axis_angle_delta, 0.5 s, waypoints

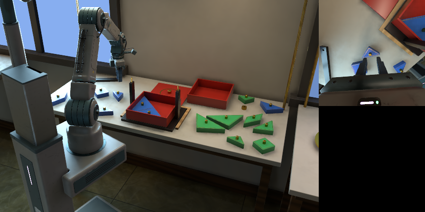R 521 265 125, 0 0 -100, -52 -85 0, 28. Base. Camera -656 -989 939, 67 55 -50, 64 -77 0

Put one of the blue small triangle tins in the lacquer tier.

position: -0.5 1.3 -4.8; rotation: 0.81 -0.48 -0.33 0.4
base: 0.0 0.0 0.0
